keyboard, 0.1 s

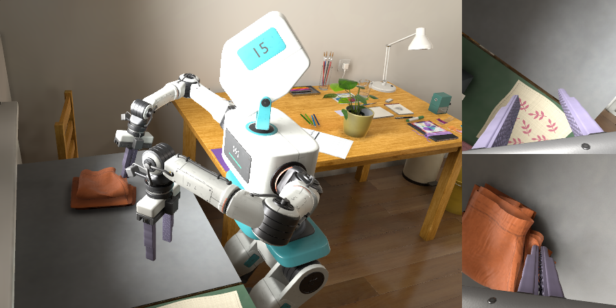R -319 905 1421, -22 96 -15, 80 26 53, 3. L -122 781 895, 0 100 0, 40 0 92, 69. Base. Camera 1739, 4 49 87, 100 -8 0

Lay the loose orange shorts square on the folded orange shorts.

R> d3 s2 e1 x3
